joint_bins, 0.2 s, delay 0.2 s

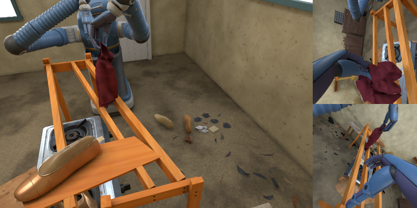R joints 130 29 -59 120 77 -116 82, 632 -30 909, 0 0 -100, 100 0 0, 116, tips 15 -27 139, 23 111 142, 6 111 142, -11 111 137. L joints 128 4 -33 37 82 -103 -88, 1032 19 983, 41 -20 -89, 47 88 2, 2, tips 17 -30 145, 25 -49 143, 6 -46 142, -11 -43 138. Torso joints 12. Camera 1880 34 1290, -78 20 -60, 26 97 -2

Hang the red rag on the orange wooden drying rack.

128 128 128 128 128 128 128 255 128 128 128 128 128 128 128 128 128 128 128 128 119 134 119 141 136 135 131 0 128 128 128 128 128 128 128 128 128 128 128 128 128
